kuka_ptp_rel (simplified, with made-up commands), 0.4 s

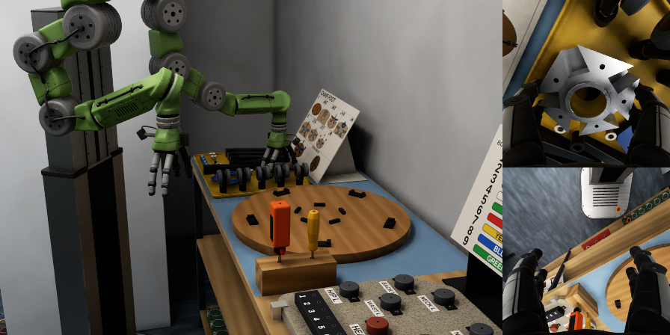R joints -5 -66 70 110 119 149 34, 266 -180 231, 0 0 -100, 0 100 0, 126, tips 18 -74 147, 18 74 147, -18 74 147, -18 -74 147. L joints 54 3 38 43 31 -101 45, 342 557 35, 0 0 -100, -38 -93 0, 126, tips 18 73 146, 18 -70 147, -18 -72 146, -18 73 146. Torso joints 842. Base. Camera 966 -1565 782, -31 90 -32, 95 32 -1

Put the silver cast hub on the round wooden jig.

R: PTP_REL {A1 0.44, A2 0.22, A3 -0.66, A4 0.27, A5 0.47, A6 -0.47, A7 -0.02}
L: PTP_REL {A1 -0.38, A2 -5.06, A3 8.44, A4 6.17, A5 6.51, A6 -13.28, A7 6.93}
L: GRIP(113.1)
SET_torso({t1 1.7})
